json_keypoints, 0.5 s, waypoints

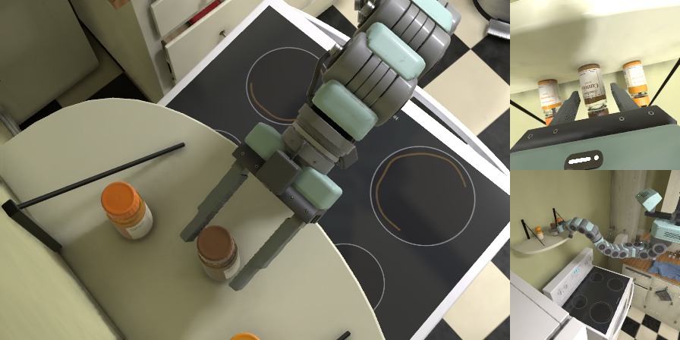R 864 331 1652, 93 8 -36, -9 100 0, 66. Base. Camera 929 513 2479, -18 -26 -95, -76 64 -3
{"arm": {"points": [752.2, 320.4, 1695.1, 867.8, 287.8, 1652.5, 860.0, 373.3, 1652.4]}, "base": [0.0, 0.0, 0.000]}

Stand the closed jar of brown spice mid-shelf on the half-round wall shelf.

{"arm": {"points": [655.9, 304.6, 1709.5, 771.5, 271.7, 1667.0, 763.9, 357.2, 1666.9]}}
